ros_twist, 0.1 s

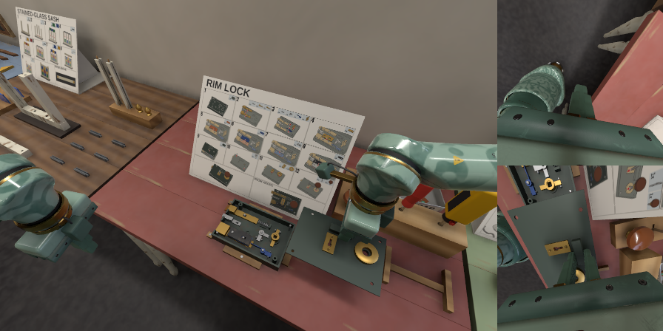R 383 -204 117, 1 -1 -100, 89 -45 1, 16. L 358 332 98, 0 0 -100, 98 -21 0, 0. Base. Head 0 48. Camera 164 0 565, 67 0 -74, 0 -100 0

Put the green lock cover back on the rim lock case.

right_twist: {linear: {x: 0.061, y: 0.213, z: -0.049}, angular: {x: 0.00, y: 0.00, z: 0.00}}
right_gripper: {position: 0.000}
left_twist: {linear: {x: 0.000, y: 0.000, z: 0.000}, angular: {x: 0.00, y: 0.00, z: 0.00}}
left_gripper: {position: 0.000}
cmd_vel: {linear: {x: 0.000, y: 0.000}, angular: {z: 0.00}}
head: {pan: 0.00, tilt: 0.00}
